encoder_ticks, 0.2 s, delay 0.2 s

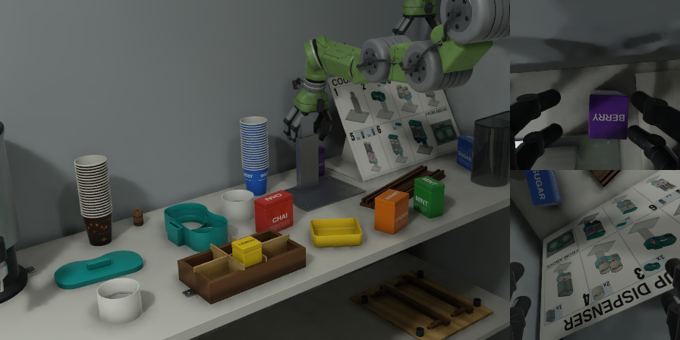R joints 7 47 56 11 61 -149 -8, 654 -267 322, 0 0 -100, 46 89 0, 126, tips 18 -74 147, 18 74 147, -18 74 147, -18 -74 147. L joints -11 45 28 18 24 -88 121, 736 77 116, 27 -3 -96, -11 -99 0, 64, tips 19 40 146, 18 -40 146, -18 -40 146, -18 40 146. Torso joints 697. Base. Camera -715 1246 718, 77 -53 -35, -58 -82 -4
2126,2579,2680,2176,2746,349,1958,126,18,-74,147,18,74,147,-18,74,147,-18,-74,147,1924,2555,2362,2252,2326,1047,3423,64,19,40,146,18,-40,146,-18,-40,146,-18,40,146,697,0,0,2048

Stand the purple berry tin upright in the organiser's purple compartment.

2126,2579,2680,2176,2746,348,1958,126,18,-74,147,18,74,147,-18,74,147,-18,-74,147,1915,2536,2372,2258,2325,1049,3420,65,19,41,146,18,-41,146,-18,-41,146,-18,41,146,697,0,0,2048
